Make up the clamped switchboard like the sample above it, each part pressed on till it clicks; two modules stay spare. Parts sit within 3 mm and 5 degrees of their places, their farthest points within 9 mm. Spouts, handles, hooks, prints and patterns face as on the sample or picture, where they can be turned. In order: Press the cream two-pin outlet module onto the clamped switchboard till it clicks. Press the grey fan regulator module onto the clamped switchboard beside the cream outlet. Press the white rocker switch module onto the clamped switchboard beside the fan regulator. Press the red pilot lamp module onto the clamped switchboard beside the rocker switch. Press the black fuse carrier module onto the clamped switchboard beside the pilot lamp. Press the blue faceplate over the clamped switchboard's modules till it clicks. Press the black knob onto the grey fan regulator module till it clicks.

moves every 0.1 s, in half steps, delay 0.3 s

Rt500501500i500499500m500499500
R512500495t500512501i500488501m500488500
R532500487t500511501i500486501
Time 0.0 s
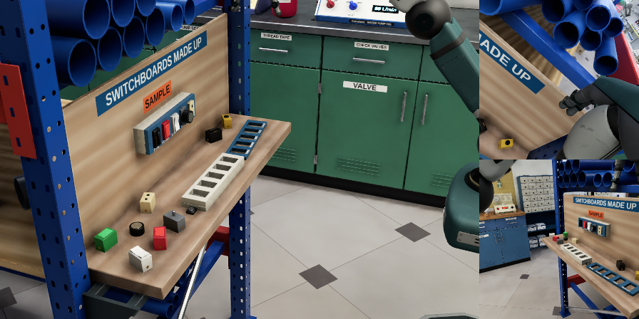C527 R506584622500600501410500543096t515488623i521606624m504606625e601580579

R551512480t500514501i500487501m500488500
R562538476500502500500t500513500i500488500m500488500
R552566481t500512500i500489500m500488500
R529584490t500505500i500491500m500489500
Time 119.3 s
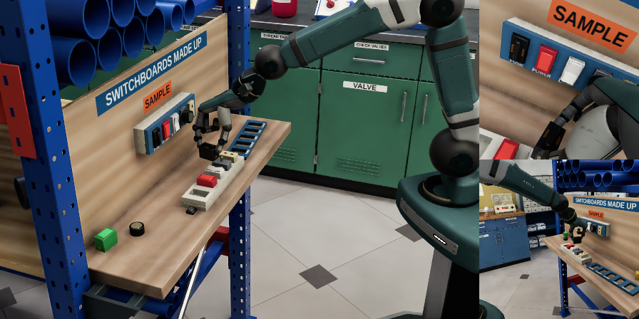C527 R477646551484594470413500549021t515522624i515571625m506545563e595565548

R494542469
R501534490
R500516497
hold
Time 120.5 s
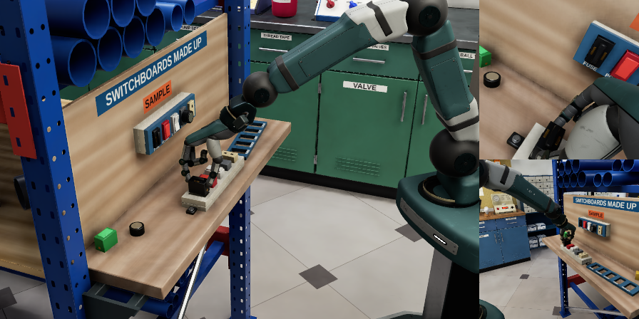C527 R473655532490595471406500533021t515522624i515571625m506545563e586568545

R500516500
R502522501
R500524503
R500520503
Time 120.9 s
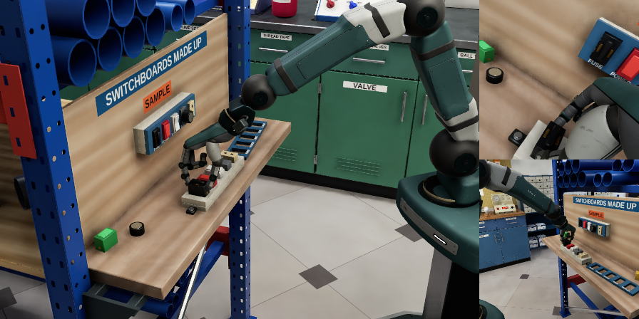C527 R473657532490595472405500532021t516522624i515571625m506545563e585568545

R502516501
hold
hold
R503510503500500500500t501530490i504470490
R503510505t501534488i504467487
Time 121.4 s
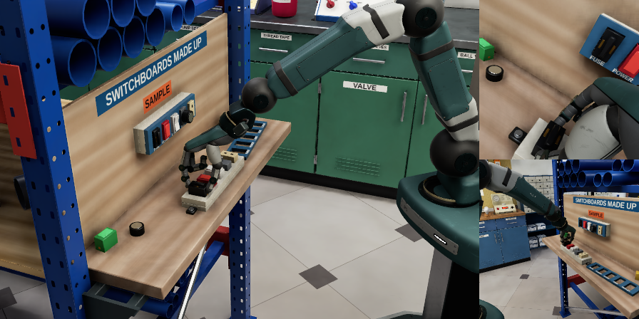C527 R473658532490595472405499532021t516522624i516571625m506545563e584569545

R503524505i504466487
R502536501
R500534497501498498500t499535488
hold
R500532500
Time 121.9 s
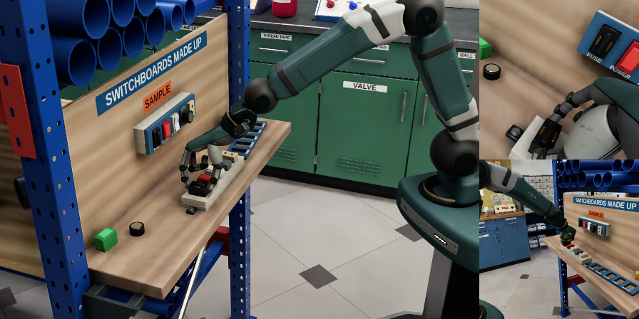C527 R473659533489595472405498533021t520522624i523570625m506545563e584569545

hold
Rt499527492i498473491
R500528500t500509498i499491498
R500524500t500499500i501501500
R502520501t501497500i502503500
R502512501t500495500i501505501
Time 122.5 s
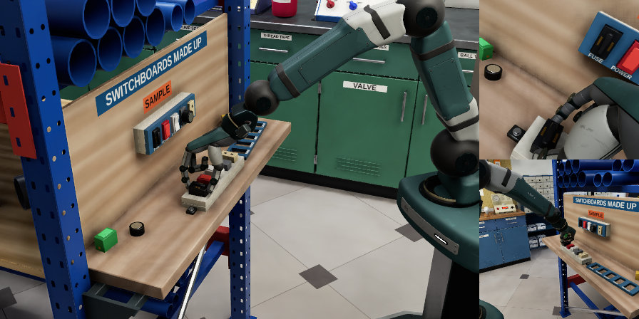C527 R473659532488595472405497532021t519521624i520570625m506545563e584569545

R502496501t498494500i499506501m500499505
R502488501499502502500t497496500i497508501m500498507
R499468502495506506500t496499500i495504500m500498508
R502450501489510509500i496500499m500500506
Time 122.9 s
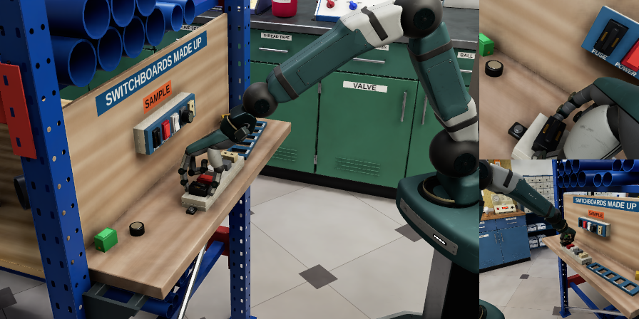C527 R473661532489595472405499532026t520518624i521573625m506545563e584569545

R502462501492508506500m500501504
Ri499499500m500501503
hold
hold
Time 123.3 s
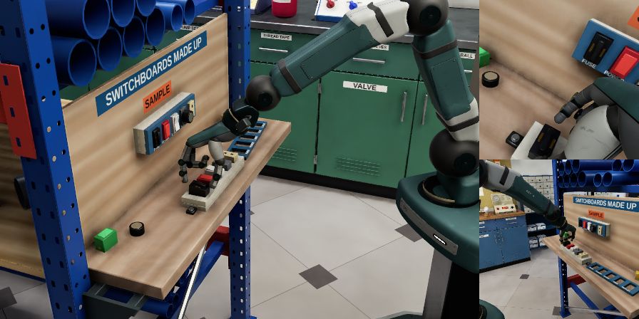C527 R473655533485594469407496536031t516515624i517579626m506543571e588567545

Rt500506500i500494500
Rt500512500i500488500
Ri500488500
Rt500502500i500497499
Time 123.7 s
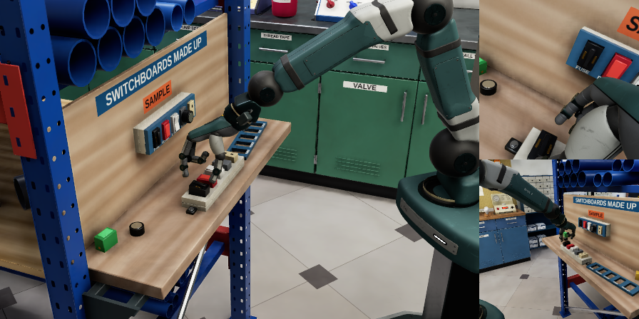C527 R473653533483593468407496537031t515515624i516578626m506543574e589567545

Rt501513497i501487496m500500498
Rt500503500i500498500m500500501
Ri499500501m500500501
Rt500504500i500497500m499500500
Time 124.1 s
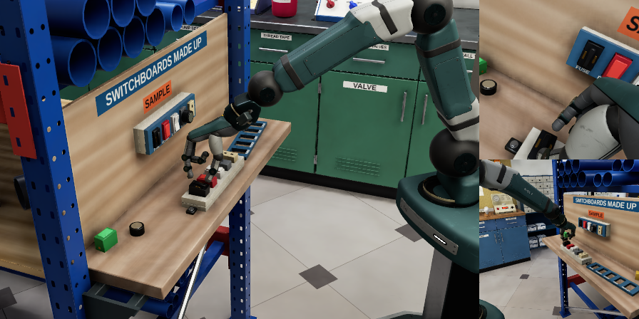C527 R473653533483593468407496537016t515524624i516567625m506544574e589567545

Rt501516495i502484494m500500497
R503506497t500499500i500502500m499500500
R504512495m500500501
R500514497t499490503
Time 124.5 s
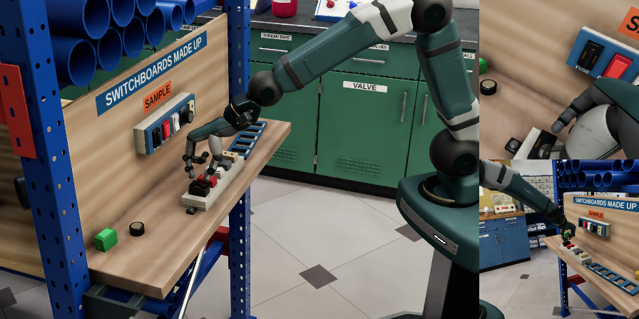C527 R473653533483593468407496537006t516531624i516561624m506543574e589567545

R497514503i499506502
Ri499507502
R499514502i498509503
Ri497511503
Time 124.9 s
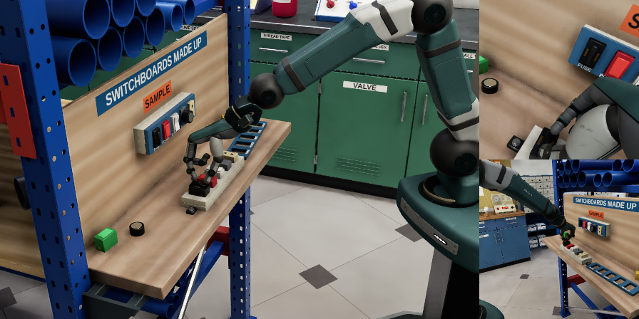C527 R473654532483593468407496537007t515529624i516559623m506544574e588567545

Ri497513503
R499514502501500496500i497514503
R499514504501500490500i497515503
R499516507501500483500i496516504
R498516506i497514503
hold
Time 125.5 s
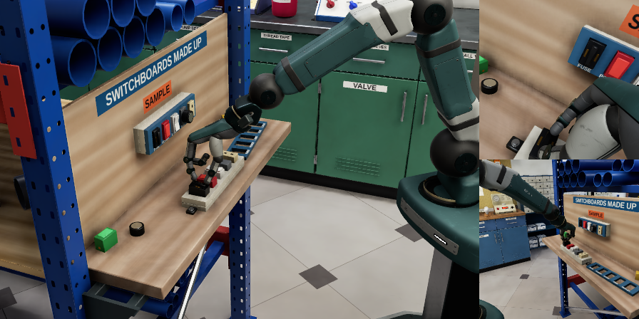C527 R473654532483593468407496537008t515528624i516559624m506544574e588567545

Ri500498499
R499504502i501492498
R499504502500500497500i501492498
R499512504t499501500i501493499
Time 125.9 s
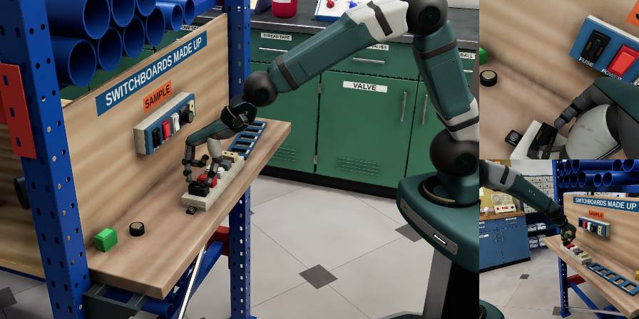C527 R473655533490594469407502537016t516528624i513575627m506544574e586568545

R500518506501500496500i501494499
R502518504t500506498i502491498m500500499
Rt499508498i501490498m500500497
hold
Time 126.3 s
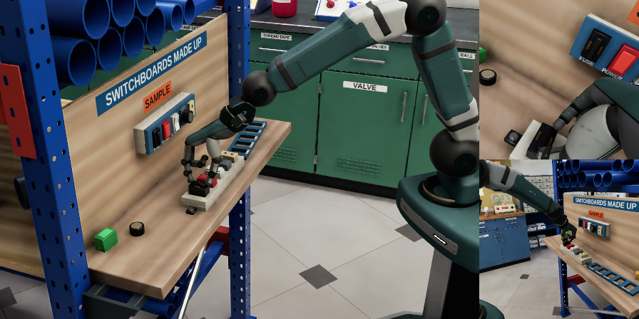C527 R473656533491595469407503537015t516526625i515569626m506544574e586568545

Rm500500497
Rm500500497
R500522503501500493500i501491498m500500498
R500528506502500488500
R502528504502500488500t499508499i501490498
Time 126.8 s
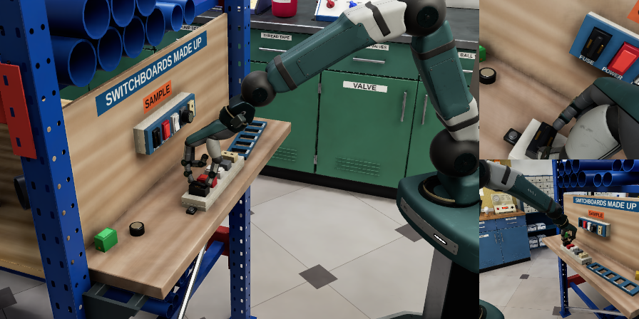C527 R473656534491595469407503537015t516526624i515569626m506544571e585568545

hold
R503526503t499510498i501489498
Rt499512498i501488498m500500499
Rt499513497i501487497
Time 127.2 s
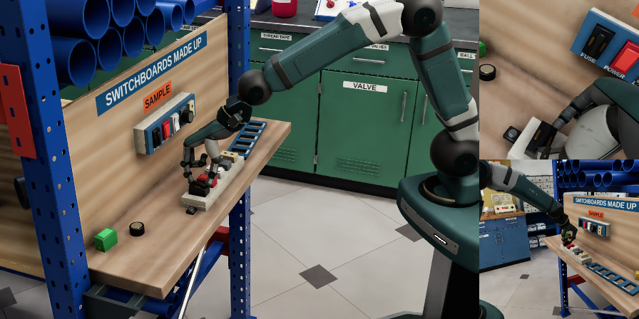C527 R473657534495595470407507537015t517525624i516568625m506544569e583569545

R502530504501500490500t499514497i501486497m500500499
R502532507501500483500i501485496m500500499
R502532507t500516496i502484496m500500498
hold
Rt500519495i501484496m500501498
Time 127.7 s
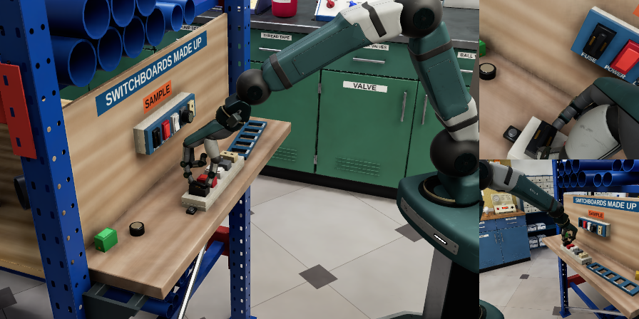C527 R473657534497595470407509537015t517526624i516568625m506544568e583569545

Rt500520495i501482495
R506528502t500515497i501486497m500500499
R503514503t500505499i501495499m500499500
R502498501t501499500i501501500m500499501
R501484498499500510500t501498500i501501500
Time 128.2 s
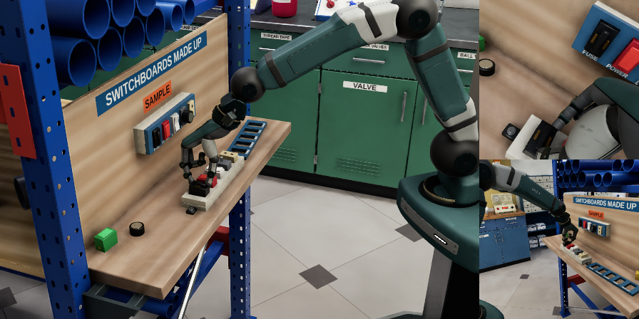C527 R473657534501595470408512537015t516525625i516567625m506544566e581570545

R504474498498502524500i500501500
R506478500498502522500
Rt499499500i499501500m500500504
R497500500i499501500m500500506
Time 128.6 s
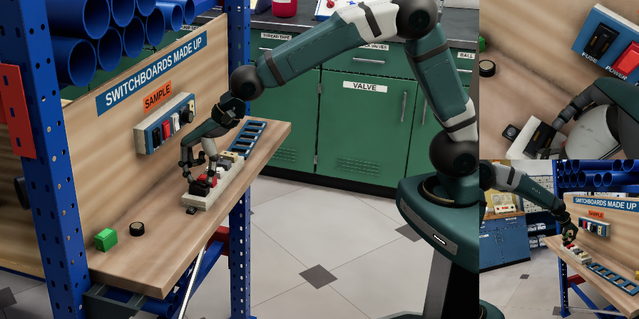C527 R473656534499595470408511537017t516524625i517568625m506543566e583569545

Rt499500500i499501500m500500506
Rt499500500i499501500
Rm500500502
hold
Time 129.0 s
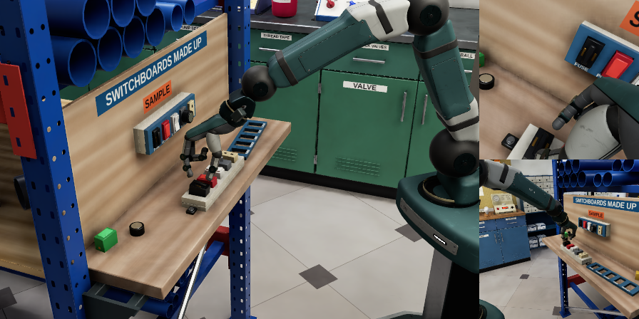C527 R473653534490595469407503537018t516523625i516569625m506543570e587568545

R497502500m500500501
hold
hold
hold
Rt500506500i500496500
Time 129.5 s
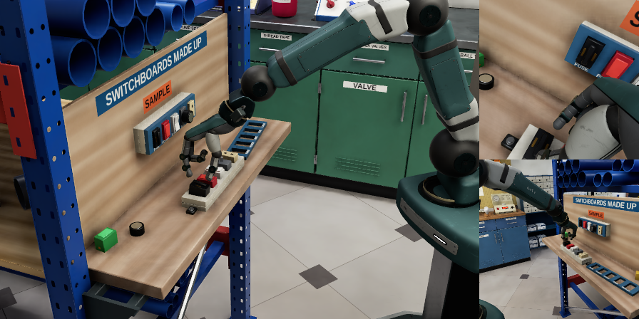C527 R473653534490595469407503537019t515523625i515570625m506543574e587568545

hold
Ri500496500
Rt500503499
R501500498t500508498i501492498m500500498
R504506493499500504500t500502500i500498500m500501500
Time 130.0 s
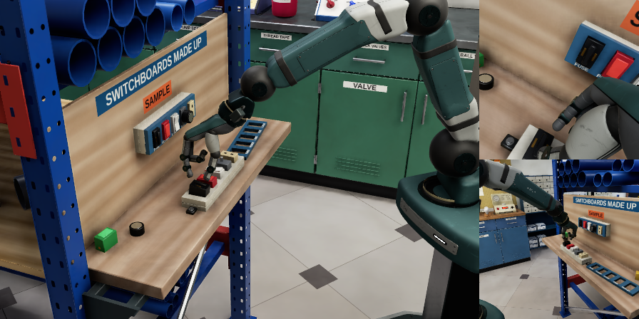C527 R473653534490595469407503537012t516528625i515567625m506543574e586568545

R507510488498500506500t500505499i500495499m500500499
R502514491499500504500t499495501i499503501m500500502
R496514499
Ri500503501
